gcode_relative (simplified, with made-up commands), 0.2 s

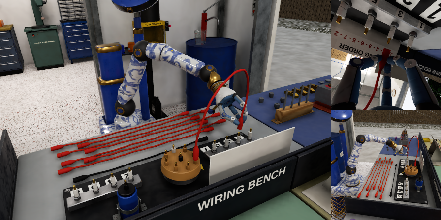R 631 294 130, 88 2 -48, 4 99 11, 10, tips 0 -18 146, 8 6 144, -6 8 143. Base. Camera 1258 -283 592, -82 36 -45, 42 91 -4

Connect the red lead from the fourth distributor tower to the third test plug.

G91 G1 X0.4 Y-0.2 Z-1.2 A0.3 B-0.4 C0.0 S7.0
